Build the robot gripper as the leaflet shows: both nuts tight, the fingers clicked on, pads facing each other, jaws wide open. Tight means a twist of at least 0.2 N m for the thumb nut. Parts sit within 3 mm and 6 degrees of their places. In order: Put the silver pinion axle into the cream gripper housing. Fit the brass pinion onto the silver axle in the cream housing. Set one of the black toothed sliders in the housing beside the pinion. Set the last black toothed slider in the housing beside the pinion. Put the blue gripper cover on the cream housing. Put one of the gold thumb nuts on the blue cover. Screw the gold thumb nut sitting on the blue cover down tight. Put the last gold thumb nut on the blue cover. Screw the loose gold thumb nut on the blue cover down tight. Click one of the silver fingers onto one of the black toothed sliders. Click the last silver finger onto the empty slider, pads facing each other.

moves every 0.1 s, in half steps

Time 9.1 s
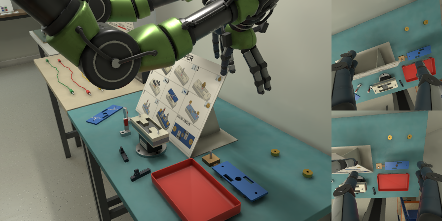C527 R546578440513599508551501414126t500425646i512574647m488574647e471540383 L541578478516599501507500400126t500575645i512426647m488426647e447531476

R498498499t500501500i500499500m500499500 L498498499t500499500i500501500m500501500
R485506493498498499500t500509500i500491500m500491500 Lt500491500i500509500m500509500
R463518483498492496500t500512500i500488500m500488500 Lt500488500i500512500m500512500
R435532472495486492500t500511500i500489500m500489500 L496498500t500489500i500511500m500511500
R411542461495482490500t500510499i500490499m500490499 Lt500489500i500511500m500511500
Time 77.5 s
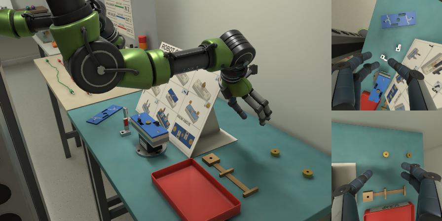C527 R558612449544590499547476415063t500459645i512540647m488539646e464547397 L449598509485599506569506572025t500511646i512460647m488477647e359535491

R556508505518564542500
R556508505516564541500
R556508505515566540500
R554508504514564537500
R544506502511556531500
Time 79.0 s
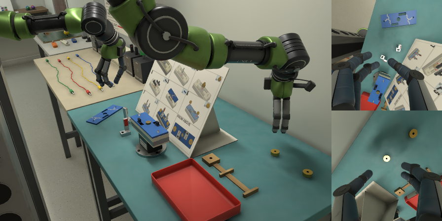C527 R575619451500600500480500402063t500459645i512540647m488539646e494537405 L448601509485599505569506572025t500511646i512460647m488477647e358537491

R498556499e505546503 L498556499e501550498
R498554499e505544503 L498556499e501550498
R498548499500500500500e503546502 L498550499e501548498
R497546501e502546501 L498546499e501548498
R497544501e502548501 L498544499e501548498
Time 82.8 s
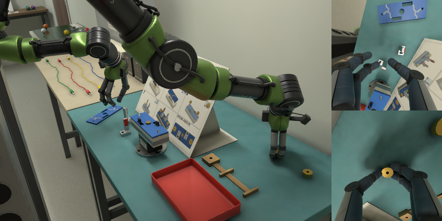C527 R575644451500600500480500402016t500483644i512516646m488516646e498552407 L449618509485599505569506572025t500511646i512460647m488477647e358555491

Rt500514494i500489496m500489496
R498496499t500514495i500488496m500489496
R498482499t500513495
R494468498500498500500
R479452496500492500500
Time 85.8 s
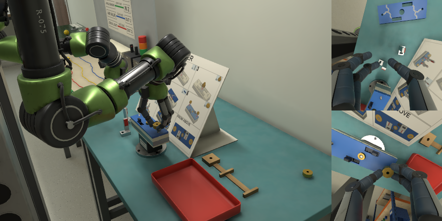C527 R486616456500600500586500448014t500484644i512516646m488515646e442569384 L448618509485599506569506572025t500511646i512460647m488477647e358555491

hold
hold
R500502500499500497500
R500506500498500492500
R499510502498500492500
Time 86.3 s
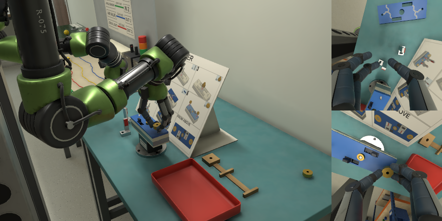C527 R486617456503600499585497448015t500483644i512515646m488515646e442569384 L448618509485599505569506572025t500511646i512460647m488477647e358555491

R500510500499504494500
R500510500499516497500
R500508500499532497500
R500504500498550499500
R500502500500566500500
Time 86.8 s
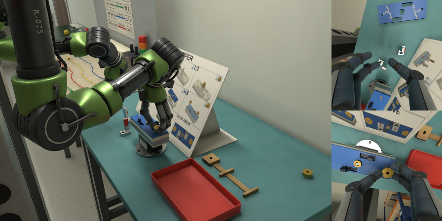C527 R487619456504600497571495430014t500484644i512515646m488515646e440569381 L448618509485599506569506572025t500511646i512460647m488477647e358555491

R500502500500576500500
R500500500501580498500
R500500500501580498500
R499502497501578498500
R499502497500568500500
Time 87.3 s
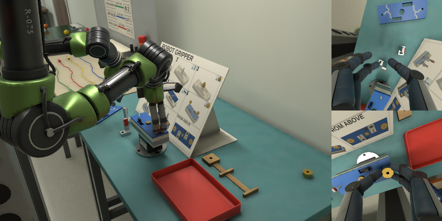C527 R487619456502600495518495402014t500484644i512515646m488515646e436568375 L448618509485599505569506572025t500511646i512460647m488477647e358555491

R499500497500554500500
R499500497500534500500
hold
hold
hold
hold
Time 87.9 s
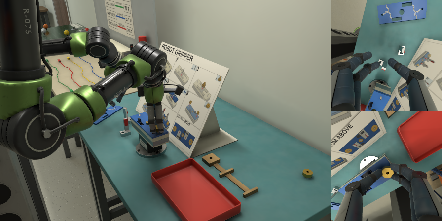C527 R487619456501600495498495400014t500483644i512515646m488515646e435567372 L448618509485599505569506572025t500511646i512460647m488477647e358555491

R499500494506500502500t500506498i500494498m500495498
R500498488509500504500t500501500i500499500m500499500
R511498479508500503500t500499500i500502500m500502500
R521500471t500499499i500504500m500503500
R524500463t500499499i500505500m500505500
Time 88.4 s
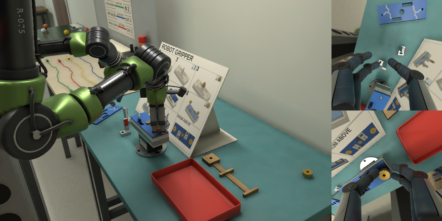C527 R489618453500600500498500400025t500474646i512517646m488517646e432566371 L448618509486599505569506572025t500511646i512460647m488477647e358555491

R522502459t500500499i500507500m500507500
R520502451
R514502445500498500500m500504500
R466500452
R421498475
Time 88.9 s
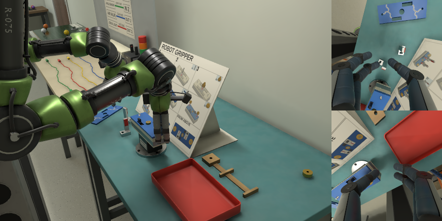C527 R489619443500600500498500400031t500475645i512523646m488523646e425565370 L448618509485599506569506572025t500511646i512460647m488477647e359555491

R424498522i500501500
R463500562t500499500
R511500564
R541500543
R550500515
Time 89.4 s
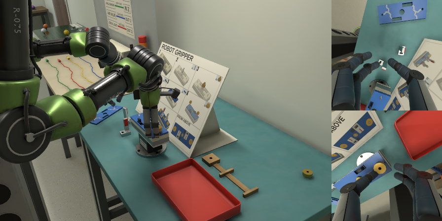C527 R485618453500600500499500400034t500472646i512524646m488523646e430565368 L448618509485599505569506572025t500511646i512460647m488477647e358555491

R545500496t500502500
R531500477
R523500465t500505500
R521500452t500506499
R514500445t500508499
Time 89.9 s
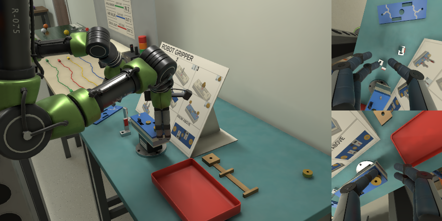C527 R492619447500600500498500400033t500474646i512524646m488523646e429566372 L448618509485599505569506572025t500511646i512460647m488477647e358555491

R465500454
R421500475t500501499
R425500521t500498500
R462500559
R511500564
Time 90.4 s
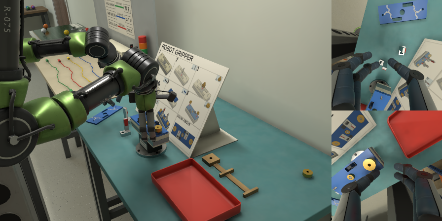C527 R481619449501600500499500400031t500476645i512524646m488523646e426564364 L448617509486599506569506572025t500511646i512460647m488477647e358555491

R541500543
R550500515
R545500496
R531500477
R523500465t500504499
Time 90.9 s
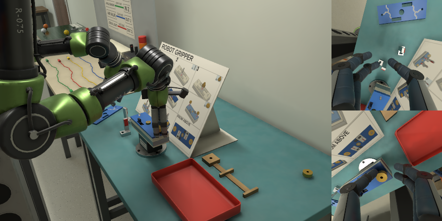C527 R490619452500600500499500400036t500471646i512524646m488523646e431566371 L448618509485599505569506572025t500511646i512460647m488477647e358555491

R521500452t500505499
R514502445t500507498
R466500452t500507498
R422500474t500502500
R425500521t500499501
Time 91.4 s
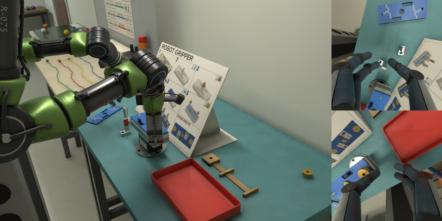C527 R484619443500600500498500400030t500477645i512524646m488523646e423564366 L448618509485599505569506572025t500511646i512460647m488477647e359555491

R462500559t500498501
R511500564
R541500543
R550500515
R545500496
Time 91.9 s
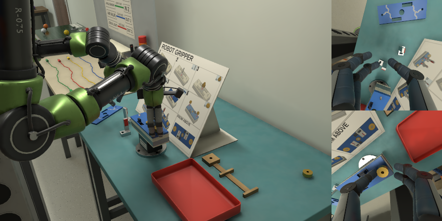C527 R487619453500600500499500400035t500472646i512524646m488523646e431566370 L448618509485599505569506572025t500511646i512460647m488477647e358555491

R531500477
R523500465t500504499
R521500452t500505499
R514500445t500507498
R466500452t500507498
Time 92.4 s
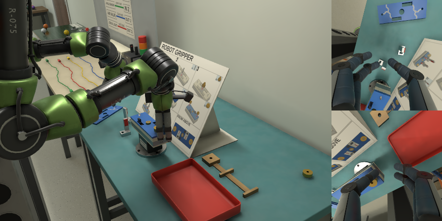C527 R492619445500600500498500400031t500476645i512524646m488523646e427566372 L448618509485599505569506572025t500511646i512460647m488477647e358555491

R421500475t500502499
R425500521t500499501
R462500559t500498501
R512500562
R538500544
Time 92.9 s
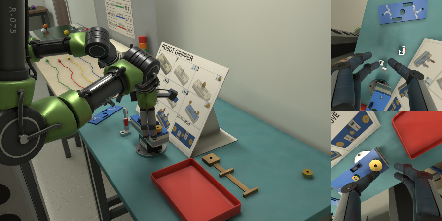C527 R483619452500600500499500400032t500475645i512524646m488523646e429565366 L448618509486599506569506572025t500511646i512460647m488477647e358555491

R537500519
hold
hold
Rt500503499
hold
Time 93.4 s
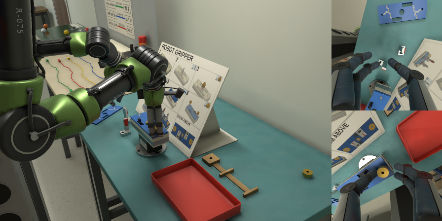C527 R486619454500600500499500400034t500472646i512524646m488523646e431566370 L448618509485599506569506572025t500511646i512460647m488477647e358555491

R502500497t500504499
Rt500505499
R505500496t500506499
R514498493
R524498485t500506499
R525498476
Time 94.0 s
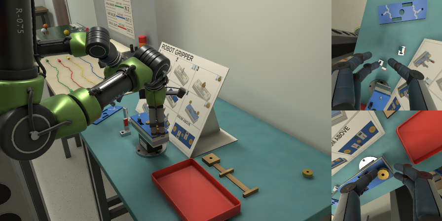C527 R488619453500600500499500400034t500472646i512524646m488523646e431566371 L448618509485599505569506572025t500511646i512460647m488477647e358555491

R520500465t500507499
R521500452
R512500444t500508498
R466500452t500507498
R419500474t500499500
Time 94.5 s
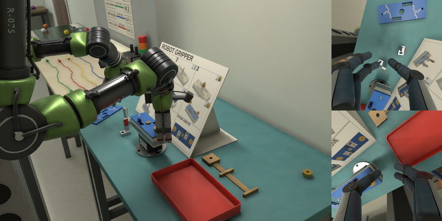C527 R491619444500600500498500400027t500480644i512524646m488523646e425565370 L449618509485599506569506572025t500511646i512460647m488477647e359555491

R423500520t500496501
R462500559t500495501
R513500565
R541500543
R550500515
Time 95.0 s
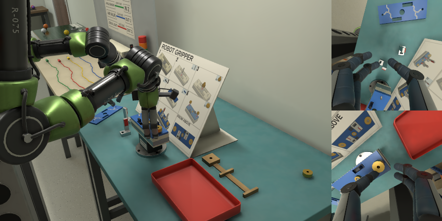C527 R484619453500600500499500400033t500474646i512524646m488523646e430565368 L448618509486599506569506572025t500511646i512460647m488477647e358555491

R545500496
R531500477
R523500465t500504499
R521500452t500506499
R514502445
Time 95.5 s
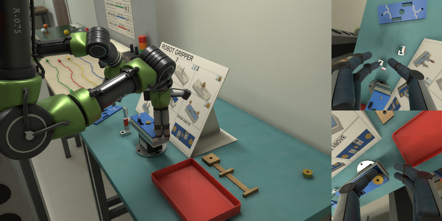C527 R492619449500600500498500400035t500471646i512524646m488523646e429566372 L448618509485599505569506572025t500511646i512460647m488477647e358555491

R466500452t500507499
R422500474t500502500
R425500521t500499500
R462500559
R511500564t500498500
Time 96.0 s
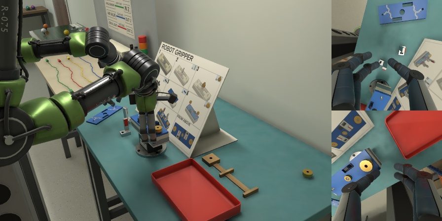C527 R481619447500600500498500400030t500476645i512524646m488523646e426564364 L448617509486599506569506572025t500511646i512460647m488477647e358555491

R541500543
R550500515
R545500496t500501500
R531500477t500503500
R523500465t500504499
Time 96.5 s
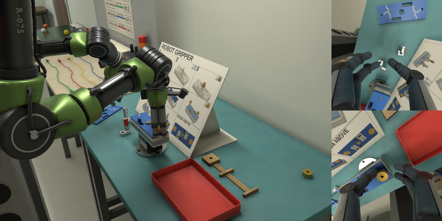C527 R490619452500600500499500400036t500471646i512524646m488523646e431566371 L448618509485599505569506572025t500511646i512460647m488477647e358555491

R521500452t500506499
R514500445
R468500453t500507499
R422500474t500502499
R423500520t500499500
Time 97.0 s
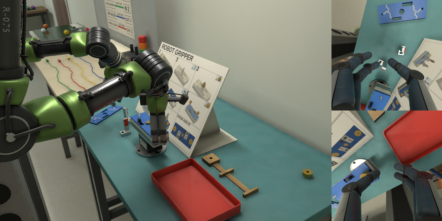C527 R487619443500600500498500400029t500477645i512524646m488523646e423564367 L448618509485599505569506572025t500511646i512460647m488477647e359555491

R462500559
R511500564
R541500543
R550500515t500499500
R547500497
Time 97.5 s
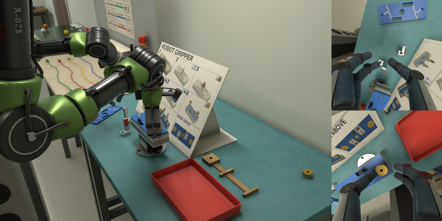C527 R486619453500600500499500400034t500472646i512524646m488523646e431566370 L448618509486599505569506572025t500511646i512460647m488477647e358555491

R532500476
R523500465t500504499
R522500455t500505499
R516500449t500507499
R474500452t500507499
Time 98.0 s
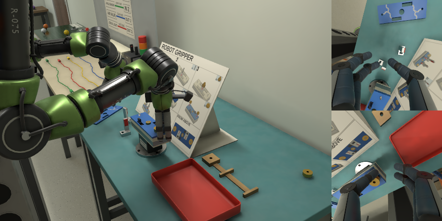C527 R493619446500600500498500400032t500475645i512524646m488523646e428566372 L448618509485599505569506572025t500511646i512460647m488477647e358555491

R428500471t500502500
R420500525t500499500
R446500572
R500500571
R539500539
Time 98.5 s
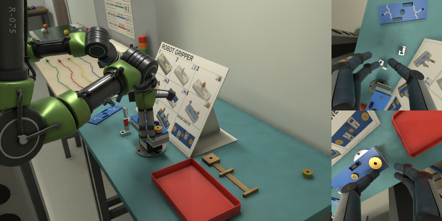C527 R481619452500600500499500400031t500476645i512524646m488523646e430565366 L448617509486599506569506572025t500511646i512460647m488477647e358555491

R544500509
hold
hold
Rt500502500
Rt500503500
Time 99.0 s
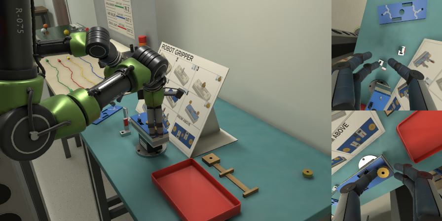C527 R487619454500600500498500400034t500473646i512524646m488523646e431566370 L448618509486599505569506572025t500511646i512460647m488477647e358555491

hold
Rt500504499
R502500497t500505499
R513500491t500505499
R523498486t500505499
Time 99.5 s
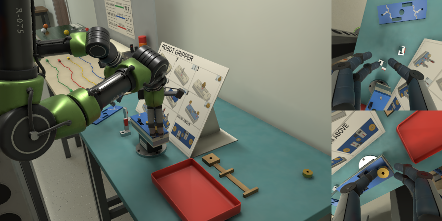C527 R487619454500600500499500400034t500473646i512524646m488523646e431566370 L448618509485599505569506572025t500511646i512460647m488477647e358555491

R525498476t500506499
R522500466
R520500454t500508498
R515500448
R472500451
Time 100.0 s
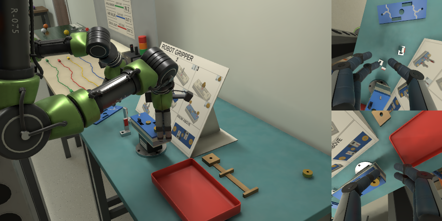C527 R493619446500600500498500400028t500478645i512524646m488523646e428566372 L449618509485599505569506572025t500511646i512460647m488477647e358555491

R428500471t500499500
R419500526t500496501
R445500574
R498500573
R542500539
